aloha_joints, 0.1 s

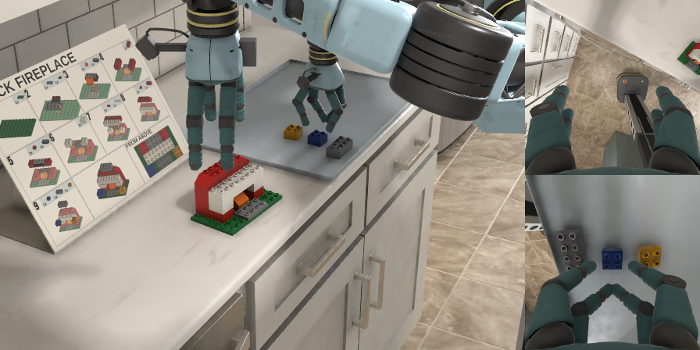R joints 53 91 -87 114 -105 59 -124, 334 -419 965, 0 0 -100, 88 -48 0, 41, tips 19 -29 131, 19 29 131, -19 4 130, -19 -5 130. L joints 124 61 -108 103 108 -99 130, 452 290 1274, 0 0 -100, 0 -100 0, 112, tips 19 66 131, 19 -66 131, -19 -66 131, -19 66 131. Torso joints 873. Base. Camera 315 1206 1726, 8 -87 -48, -100 -8 -1
[2.166, 1.067, -1.883, 1.789, 1.891, -1.720, 2.274, 1.00, 0.019, 0.066, 0.131, 0.019, -0.066, 0.131, -0.019, -0.066, 0.131, -0.019, 0.066, 0.131, 0.925, 1.587, -1.514, 1.986, -1.824, 1.033, -2.171, 0.37, 0.019, -0.029, 0.131, 0.019, 0.029, 0.131, -0.019, 0.004, 0.130, -0.019, -0.005, 0.130, 0.873, 0.000, 0.000, 0.000]

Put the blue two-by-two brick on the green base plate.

[2.166, 1.066, -1.883, 1.789, 1.891, -1.720, 2.274, 1.00, 0.019, 0.066, 0.131, 0.019, -0.066, 0.131, -0.019, -0.066, 0.131, -0.019, 0.066, 0.131, 0.905, 1.560, -1.529, 1.957, -1.842, 1.003, -2.164, 0.37, 0.019, -0.029, 0.131, 0.019, 0.029, 0.131, -0.019, -0.031, 0.103, -0.019, 0.031, 0.103, 0.873, 0.000, 0.000, 0.000]
